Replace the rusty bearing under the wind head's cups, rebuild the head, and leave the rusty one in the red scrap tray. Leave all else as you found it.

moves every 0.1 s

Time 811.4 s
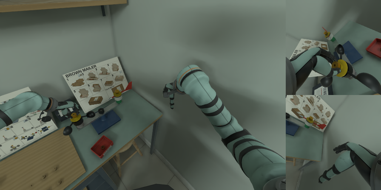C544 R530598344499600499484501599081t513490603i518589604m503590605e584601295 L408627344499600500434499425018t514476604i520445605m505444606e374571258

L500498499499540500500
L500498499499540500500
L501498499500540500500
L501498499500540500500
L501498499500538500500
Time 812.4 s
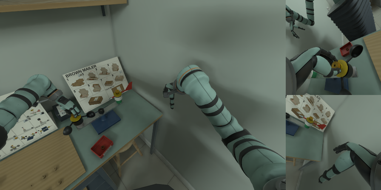C544 R530598344499600499484501599081t513490603i518589604m503590605e584601295 L408627344500600500404500526018t514476604i520446605m505445605e396572282

Lt498490497i499505498m500506498
hold
hold
Lt499492498i499503499m500504499
L501498499500498500500t500497500i500501500m500501500
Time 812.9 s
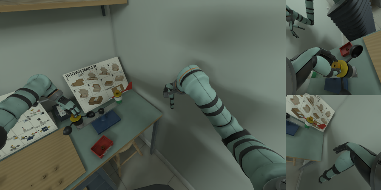C544 R530598344499600499484501599081t513490603i518589604m503590605e585601295 L408627344500600500403500526019t513477604i520446605m505445605e396572282

L501498499500491500500t501500500i500499500m500499500
L501498498500481500500t500501500i500499500m500499500
L500498498500468500500t500501500i500498500m500498500
L500498498500456500500t500502500i500497500m500497500
L500498498501451500500t500503500i500497500m500496500
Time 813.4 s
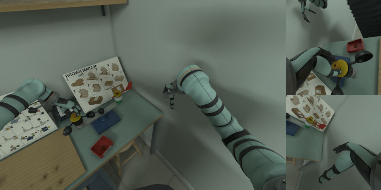C544 R530598344499600499484501599081t513490603i518589604m503590605e585601295 L408627344499600499401499489024t513479605i520443605m505443606e384575270

L501498498501450500500
L501498498501450500500
L501499499501450500500i500499500
L502499499502450499500
L502498499502451500500
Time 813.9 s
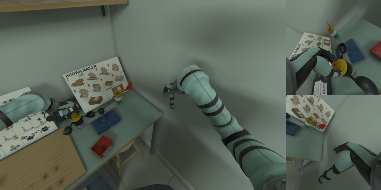C544 R530598344499600499484501599081t513490603i518589604m503590605e585601295 L408627344499600498460498409029t513482605i520441605m505439606e372570256

L502498499501450500500
L502498500501449500500
L501498501501450501500m500501499
L500497501501450501500
L500498500501449502500
